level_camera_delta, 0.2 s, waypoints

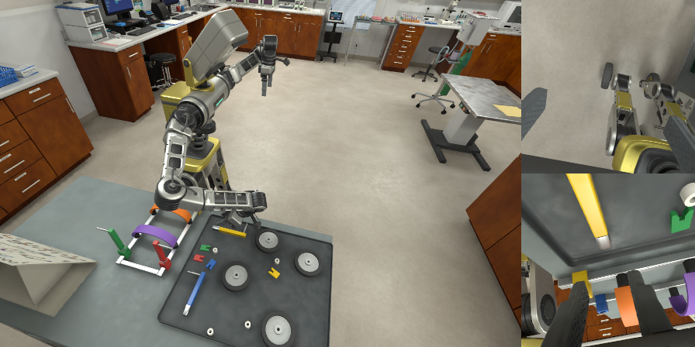R -117 793 591, -65 74 18, -26 0 -97, 38. L 55 495 1176, 0 100 0, -25 0 -97, 110. Base. Camera 883, 3 67 74, 100 -5 0

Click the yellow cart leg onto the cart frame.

R501517500500499500500 B500500500
